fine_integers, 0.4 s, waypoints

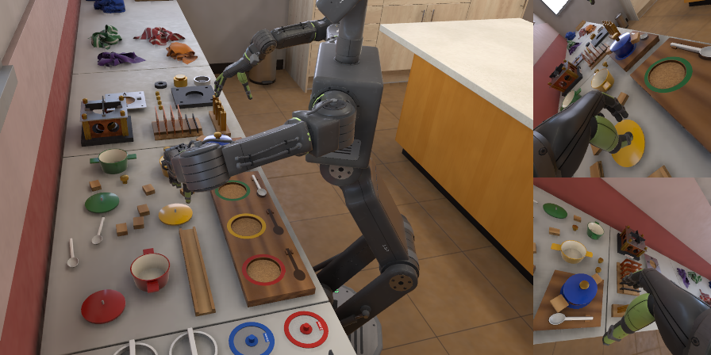R 387 -336 226, -1 0 -100, 100 0 -1, 96, tips 15 -12 123, 21 106 124, 4 106 125, -13 107 122, -28 104 102. L 442 82 75, -1 1 -100, -28 96 2, 27, tips 15 -26 124, 24 -68 125, 7 -68 125, -10 -41 66, -22 -39 60. Base. Camera 73 1199 936, 10 -82 -56, -99 -15 4
38744,-33601,22620,-22095,-22191,103,9600,1502,-1205,12306,2111,10565,12424,395,10634,12532,-1255,10671,12162,-2816,10438,10222,44175,8175,7534,4472,-31042,-237,2709,1508,-2568,12417,2354,-6754,12531,688,-6800,12529,-977,-4072,6572,-2155,-3900,5987,0,0,0

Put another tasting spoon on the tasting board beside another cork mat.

38743,-33588,22666,-22092,-22189,103,9600,1492,-1200,12307,2112,10562,12425,393,10631,12533,-1256,10666,12164,-2816,10434,10224,50543,13182,7548,11833,-29051,-304,2728,1495,-2487,12410,2356,-6747,12533,679,-6792,12538,-979,-4072,6558,-2130,-3904,5992,5,-9,1
